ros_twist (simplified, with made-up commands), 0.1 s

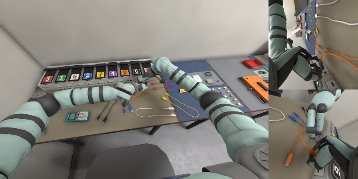R 546 -131 808, 10 1 -100, 2 100 1, 5, tips 14 27 90, 15 52 91, 5 37 53. L 507 -105 851, 72 0 -70, 0 100 0, 18, tips 14 -18 90, 14 -61 92, 5 -36 63. Base. Head -9 46. Camera 153 -13 1329, 57 -10 -82, -15 -99 2

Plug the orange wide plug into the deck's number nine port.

right_twist: {linear: {x: 0.062, y: 0.028, z: -0.038}, angular: {x: 0.00, y: 0.00, z: 0.00}}
right_gripper: {position: 0.000}
right_thumb: {thumb_x: 0.000, thumb_y: 0.000, thumb_z: 0.000}
right_index: {index_x: 0.000, index_y: 0.000, index_z: 0.000}
right_middle: {middle_x: 0.000, middle_y: 0.000, middle_z: 0.000}
left_twist: {linear: {x: 0.073, y: -0.020, z: -0.078}, angular: {x: 0.00, y: 0.00, z: 0.00}}
left_gripper: {position: 0.018}
left_thumb: {thumb_x: 0.000, thumb_y: 0.000, thumb_z: 0.000}
left_index: {index_x: 0.000, index_y: 0.000, index_z: 0.000}
left_middle: {middle_x: 0.000, middle_y: 0.000, middle_z: 0.000}
cmd_vel: {linear: {x: 0.000, y: 0.000}, angular: {z: 0.00}}
head: {pan: 0.00, tilt: 0.00}
